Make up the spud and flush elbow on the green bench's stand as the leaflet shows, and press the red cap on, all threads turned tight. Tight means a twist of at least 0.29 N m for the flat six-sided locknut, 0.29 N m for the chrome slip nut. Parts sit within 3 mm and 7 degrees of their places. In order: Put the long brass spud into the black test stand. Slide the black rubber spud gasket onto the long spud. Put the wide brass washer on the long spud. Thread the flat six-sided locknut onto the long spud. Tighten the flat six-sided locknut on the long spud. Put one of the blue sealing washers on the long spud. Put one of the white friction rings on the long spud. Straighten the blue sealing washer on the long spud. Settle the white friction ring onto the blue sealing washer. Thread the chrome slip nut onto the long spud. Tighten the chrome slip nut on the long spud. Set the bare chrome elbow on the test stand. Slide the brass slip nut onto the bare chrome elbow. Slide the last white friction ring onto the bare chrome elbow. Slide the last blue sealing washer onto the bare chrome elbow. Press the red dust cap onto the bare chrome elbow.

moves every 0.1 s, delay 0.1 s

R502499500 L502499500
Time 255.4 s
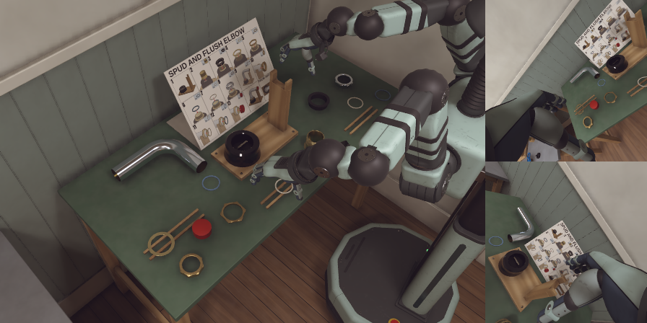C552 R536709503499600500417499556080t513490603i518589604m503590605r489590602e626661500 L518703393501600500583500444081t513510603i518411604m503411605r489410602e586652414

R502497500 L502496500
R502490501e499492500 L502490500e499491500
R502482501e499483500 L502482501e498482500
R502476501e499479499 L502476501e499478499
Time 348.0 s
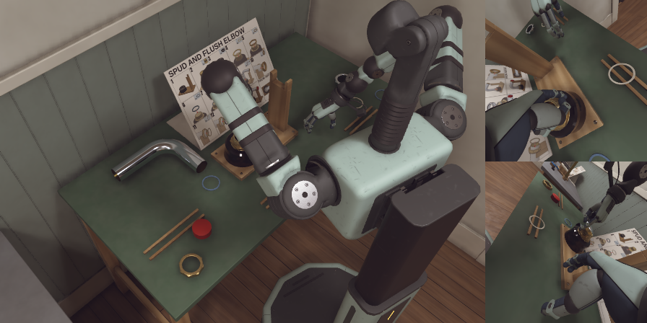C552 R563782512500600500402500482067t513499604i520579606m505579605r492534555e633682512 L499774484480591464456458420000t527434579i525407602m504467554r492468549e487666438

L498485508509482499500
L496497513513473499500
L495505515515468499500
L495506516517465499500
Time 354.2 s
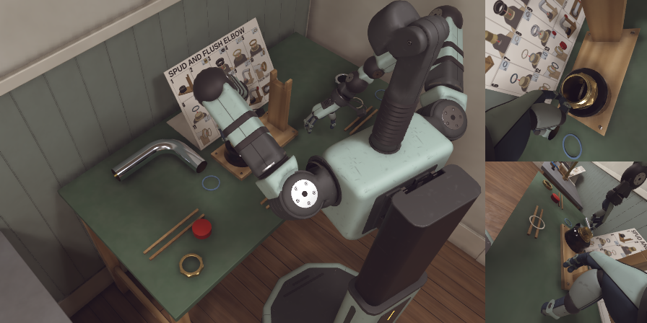C552 R562782512500600500402500482067t513499604i520579606m505579605r492534555e633682512 L491778490518591462539458418000t528435579i522409603m505467554r492468549e485673441

L533501514500500499500
L536501501i503500500
L533501488
L526500478e501497499
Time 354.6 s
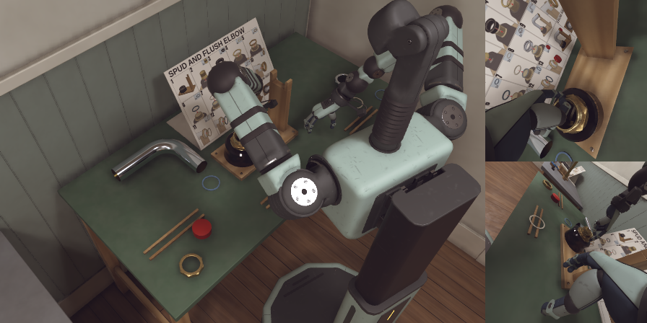C552 R563783512500600500402500482067t513499604i520579606m505579605r492534555e633682512 L504778495518591462539458418000t528435579i525404601m505467554r492468549e491673445

L515501469i500504501
L503500465i499504501
L490499468
L478500473i497502501
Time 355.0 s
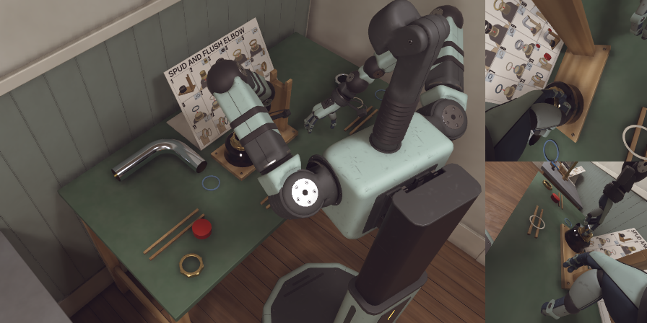C552 R563782512500600500402500482067t513499604i520579606m505579605r492534555e633682512 L509778484518591462539458418000t528435579i527406601m505467554r492468549e489671442

L471500484
L468500496
L470500509
L475500520i500499500
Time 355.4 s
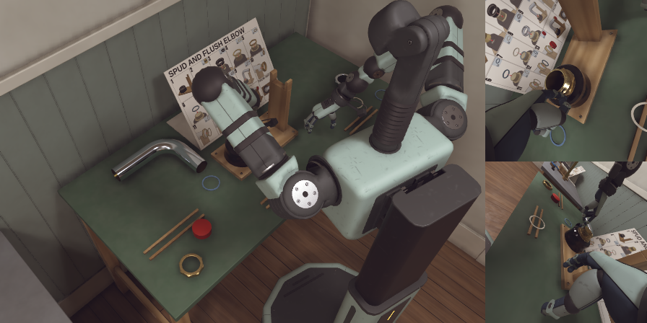C552 R563782512500600500402500482067t513499604i520579606m505579605r492534555e633682512 L496779478519591462539458418000t528435579i524409602m505467554r492468549e480670435

L485500528i501497499
L497500534i501494499
L503500528i503487497
L504501512i503490497
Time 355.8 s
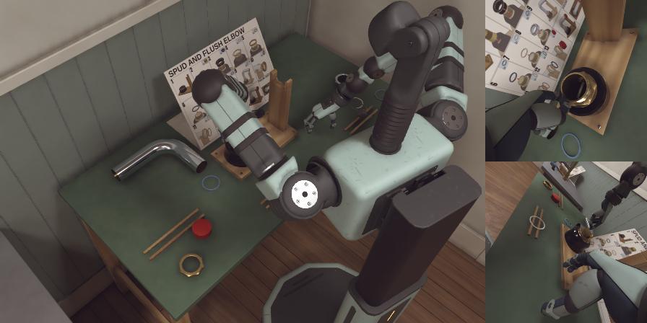C552 R563782512500600501402500482067t513499604i520579606m505579605r492534555e633682512 L490778488518591462539458418000t528435579i522417605m505467554r492468549e482673439

Li504489497
Li504490497
L503502498i505490496
L510503506i505491496
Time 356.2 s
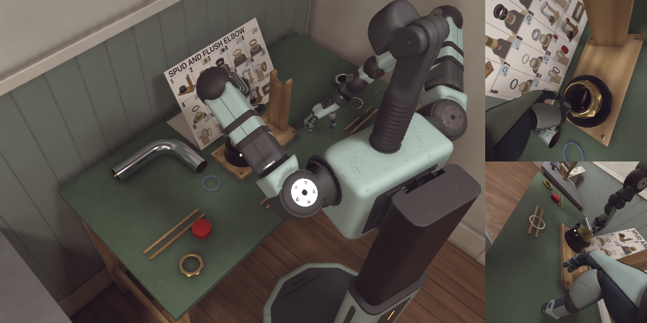C552 R563782512500600500402500482067t513499604i520579606m505579605r492534555e633682512 L491778491518591463539458418000t528435579i522409603m505467554r492468549e484673440

L521503514i504493496
L530502512i502496498
L535501502i502497498
L533501489i501501501
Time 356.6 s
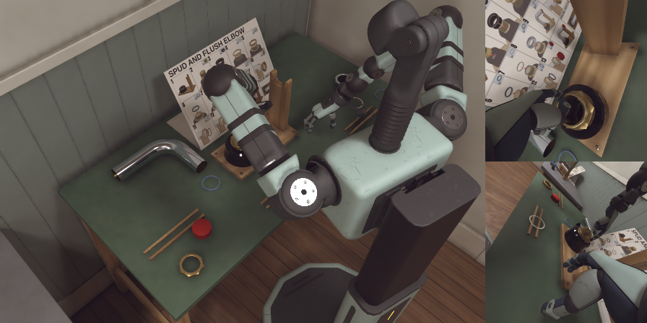C552 R563783512500600500402500482067t513499604i520579606m505579605r492534555e633682512 L498779496518591463539458418000t528435579i526400599m505467554r492468549e488674444

L526499478i498506503
L515499469i498503502e495494493
L502500465i497507503e487495488
L490500469i498505502
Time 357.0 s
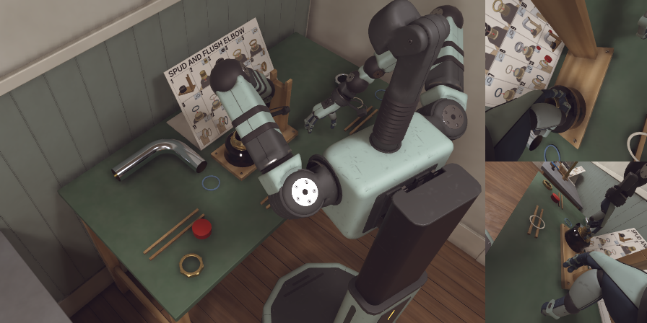C552 R563782512500600500402500482067t513499604i520579606m505579605r492534555e633682512 L509779488518591462539458418000t528435579i526403600m505467554r492468549e490672444

L478500474i497506502
L471500484i497503501
L467500495i499500500
L468500509i499498499
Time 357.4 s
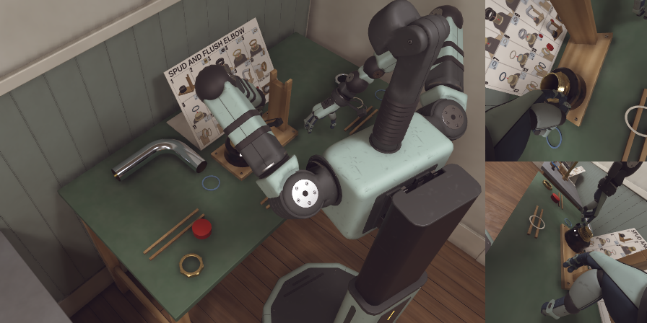C552 R563782512500600500402500482067t513499604i520579606m505579605r492534555e633682512 L502779477519591462538458418000t528435579i525411603m505467554r492468549e483670437

L475500521i500498499
L486500528i501497499
L497500534i502494499
L511500535
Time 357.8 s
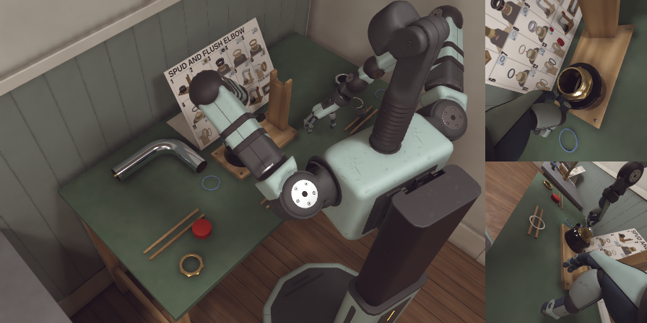C552 R562782512500600501402500482067t513499604i520579606m505579605r492534555e633682512 L491779483519590461539457419000t528435579i521423605m505467554r492468549e481672437

L523502529i504487497
L536502520i506482496
L546502508i510480495
L541504489i510491496
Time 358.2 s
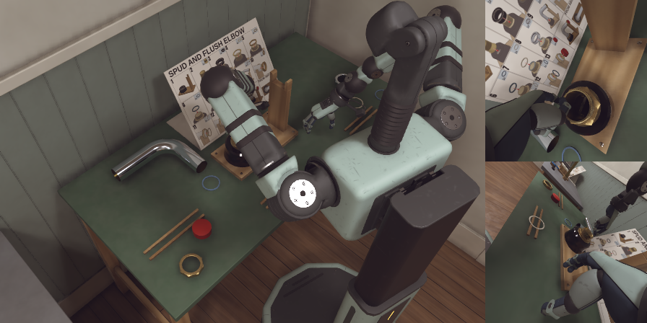C552 R562782512500600500402500482067t513499604i520579606m505579605r492534555e633682512 L498778496518591464541459418000t528435579i518405601m505467554r492468549e490674445

L531504476i508495497e502499500
L519502467i507498498e495496494
L509500461i502503501
L503499469i497506503
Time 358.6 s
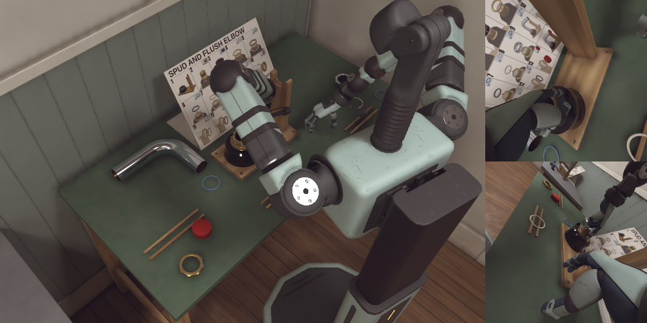C552 R563783512500600500402500482067t513499604i520579606m505579605r492534555e633682512 L510779488518591462539458418000t528435579i528398597m505467554r492468549e490673444

L501499483i495508504
L500494494i496507503
L500486499
L497479503502500501500i499502501
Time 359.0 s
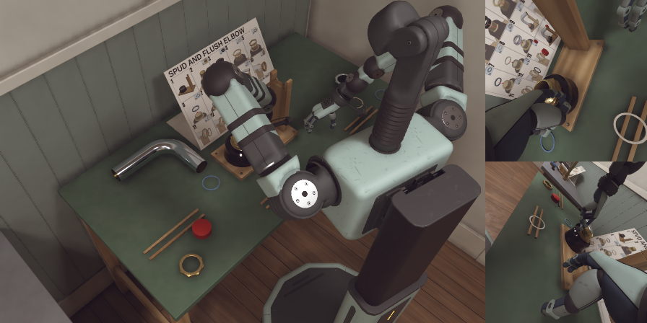C552 R563782512500600500402500482067t513499604i520579606m505579605r492534555e633682512 L511778479518591462539458418000t528435579i525407601m505467554r492468549e488668440

L493476509506500503500
L487486517512500505500
L482499524516500508500
L480508527517500508500
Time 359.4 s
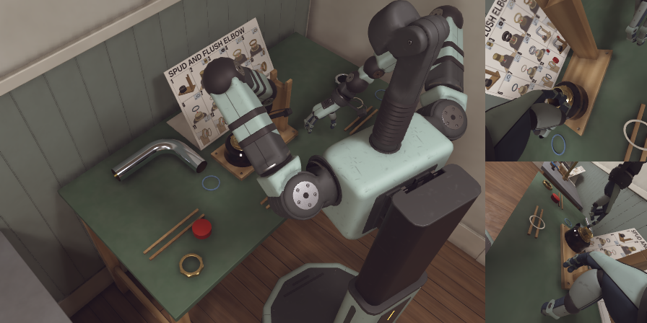C552 R563782512500600500402500482067t513499604i520579606m505579605r492534555e633682512 L508770484514595471540467415000t528435579i524408602m505467554r492468549e488664437

L481509527517500508500
L485507522515500507500
L490505515511500505500
L494503507507500503500
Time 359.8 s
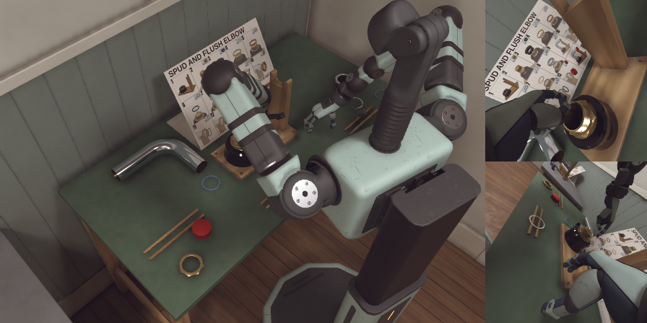C552 R563783512500600500402500482067t513499604i520579606m505579605r492534555e633682512 L499774497503600494543493410000t528435579i524408602m505467554r492468549e487669440

hold
hold
hold
Lt500502503m500500501
Lt498517517i499501501m500501514
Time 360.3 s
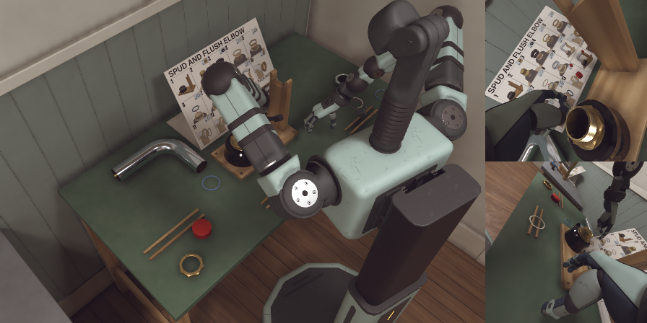C552 R563782512500600500402500482067t513499604i520579606m505579605r492534555e633682512 L497775499500600500543500410000t528435580i524408602m505467554r492468549e487671441

Lt494541526i497502502m500486539r500499502
Lt488562521i496503502m500463547r500499504
Lt489553510m501446535
Lt490539499m501456514r500499504
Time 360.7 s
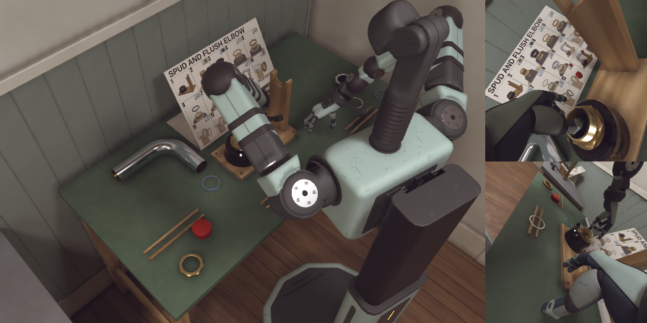C552 R563782512500600500402500482067t513499604i520579606m505579605r492534555e633682512 L498775499500600500543500410041t520482607i521410604m505446600r492468552e487671441

Lt495521496m501475501r500499503
Lt497510497
Lm500497499
hold
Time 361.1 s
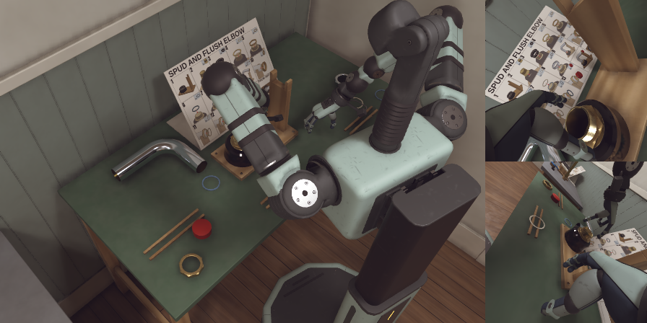C552 R563782512500600500402500482067t513499604i520579606m505579605r492534555e633682512 L498775499500600500543500410081t513509604i520411604m506411605r492467555e487671441

hold
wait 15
L500502499500494500500
L499505500500486500500
L500509501500478500500e516514519
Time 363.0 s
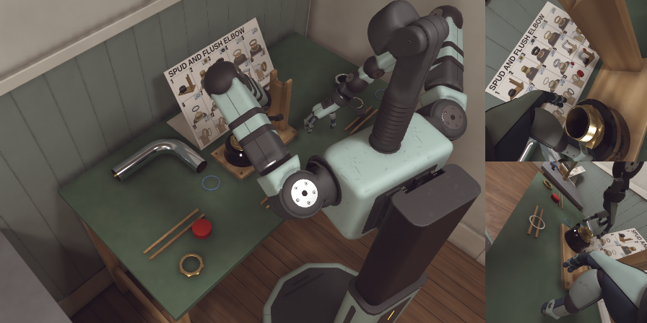C552 R563782512500600500402500482067t513499604i520579606m505579605r492534555e633682512 L497776499500600500549500413081t513510603i520411604m505411605r492467556e488671442

L500512501500473500500
L500513500500477500500
L500512500500483500500
L499512499500491500500
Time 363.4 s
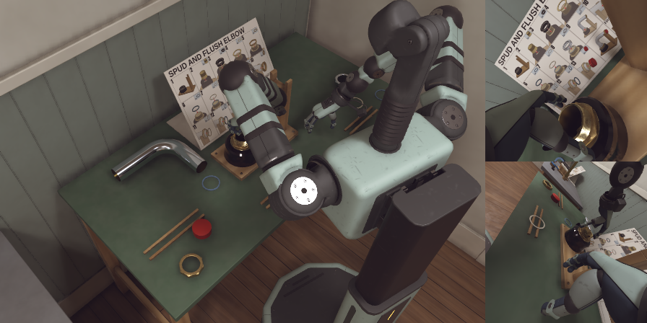C552 R563783512500600500402500482067t513499604i520579606m505579605r492534555e633682512 L497781500500600500575499434081t513510603i520411604m505411605r492467556e496677450

L499511498
L499506499
L500502499
hold
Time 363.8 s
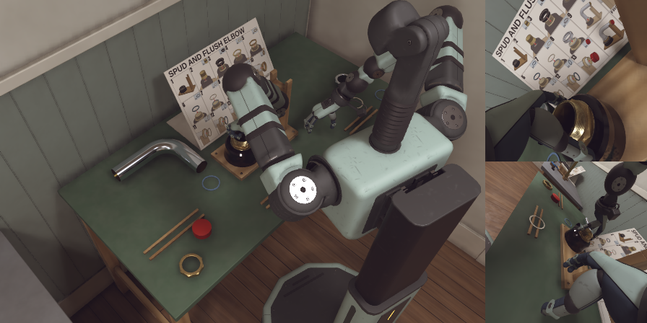C552 R563782512500600500402500482067t513499604i520579606m505579605r492534555e633682512 L497785500500600499579499438081t513510603i520411604m505411605r492467556e498681453

hold
Lt500498501i500502501
Lt500491501i500507501m500504500
Lt500491501i500508501m500505500
Lm500505500
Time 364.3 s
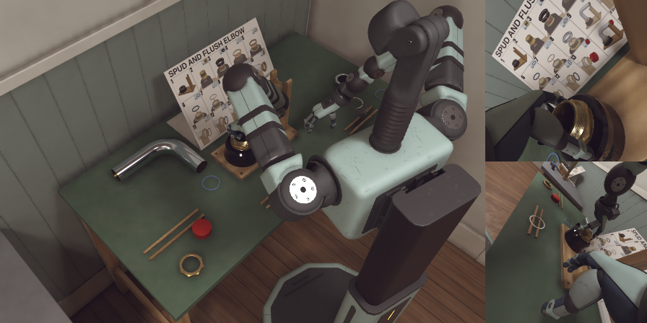C552 R563782512500600500402500482067t513499604i520579606m505579605r492534555e633682512 L497785500500600499578499438075t513503604i520416605m505414605r492467556e498681453

Lt500495500i500499500m500505500
Lt500500501m500505500
Lt500498500i500502500m500501500
Lt500490501i500507501m500504501r500500499
Lr500500498
Li500504501
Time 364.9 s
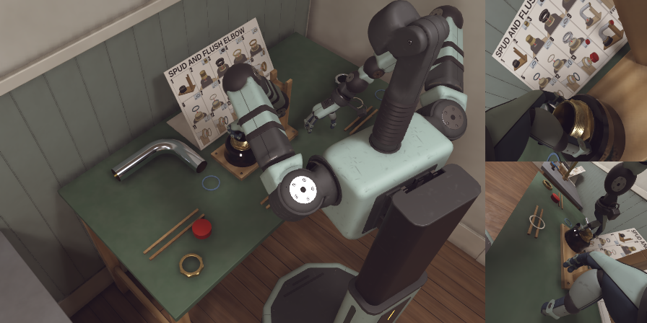C552 R563782512500600500402500482067t513499604i520579606m505579605r492534555e633682512 L497785500500600499578499438071t512501605i520418605m505417605r492467555e498681453

Lm500504500r500500498
Lt501491501i499505501m500505500r500500498
Lt501489500m500506500
hold
L500500499500512500500t501487500i500506501m500507500r500499498
L500501499500532500500t501486500i500507501
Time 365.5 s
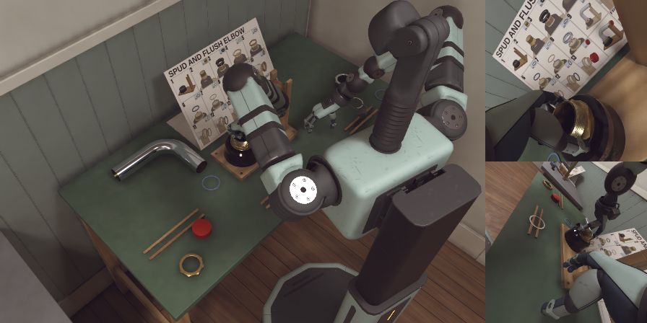C552 R563782512500600500402500482067t513499604i520579606m505579605r492534555e633682512 L497785500500600500578500438069t512499605i520418606m505417605r492466552e498681453

L499500498500534500500t500484500i500509501m500508500r500499498
L499500498501518500500t496483500i500510501m501508500r500499498
Lt492482499i501512501m501508500
L501500499500502500500t490480499i502513501r500499498
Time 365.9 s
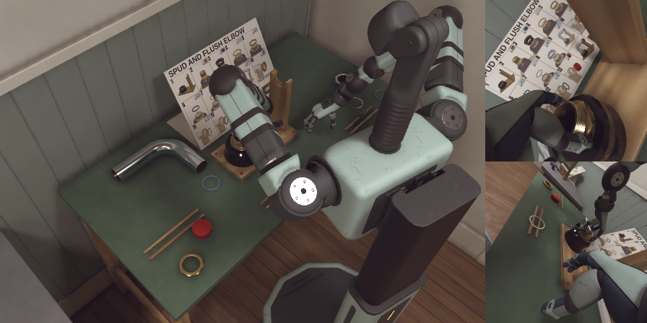C552 R562782512500600500402500482067t513499604i520579606m505579605r492534555e633682512 L497785500500600500551500414067t519499605i518418605m504420605r492465549e490678447

Lt489479499m501508500
Lt489478498
L500500498500507499500
L500500498500516500500t488478498i502514501r500500499
